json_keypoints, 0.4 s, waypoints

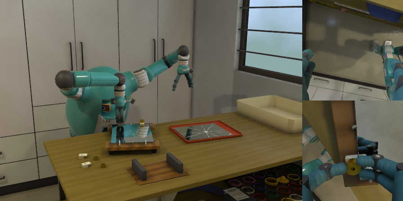R 359 -86 65, 1 0 -100, 82 -57 0, 15, tips 0 -17 129, 12 13 129, -12 16 131. L 270 450 170, -1 0 -100, 0 -100 0, 126, tips 0 75 145, 12 -74 147, -12 -74 147. Base. Camera 1829 -1001 640, -77 59 -26, 61 79 0
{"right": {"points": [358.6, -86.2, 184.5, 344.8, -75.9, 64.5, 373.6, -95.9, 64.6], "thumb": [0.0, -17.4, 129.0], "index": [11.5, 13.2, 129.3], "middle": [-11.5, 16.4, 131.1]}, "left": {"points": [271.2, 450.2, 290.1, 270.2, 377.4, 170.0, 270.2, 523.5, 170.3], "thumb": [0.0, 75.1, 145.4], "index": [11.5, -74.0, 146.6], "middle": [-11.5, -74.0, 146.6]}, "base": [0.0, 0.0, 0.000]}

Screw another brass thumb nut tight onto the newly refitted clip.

{"right": {"points": [356.9, -88.2, 184.0, 356.4, -77.4, 64.0, 357.7, -97.4, 63.9], "thumb": [0.0, -10.4, 125.0], "index": [11.5, 8.3, 126.9], "middle": [-11.5, 6.9, 126.8]}, "left": {"points": [270.5, 449.4, 290.8, 269.6, 376.6, 170.6, 269.6, 522.7, 170.9]}, "base": [-0.1, 0.0, 0.000]}
